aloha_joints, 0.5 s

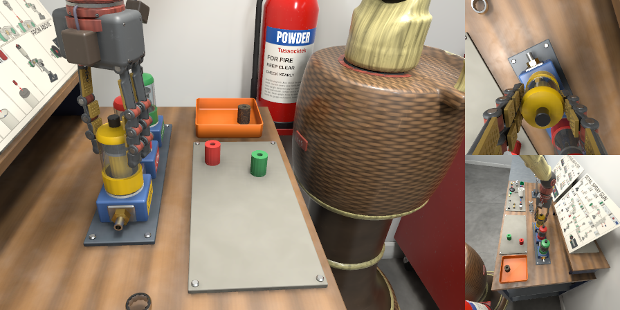R joints -20 23 26 84 0 47 -36, 613 216 987, 0 0 -100, 83 -56 0, 52. Torso joints 267. Camera 580 671 1242, -25 -81 -53, -96 27 3
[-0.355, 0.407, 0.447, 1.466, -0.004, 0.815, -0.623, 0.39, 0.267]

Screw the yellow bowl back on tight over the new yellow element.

[-0.352, 0.404, 0.451, 1.465, 0.003, 0.811, 0.500, 0.31, 0.267]
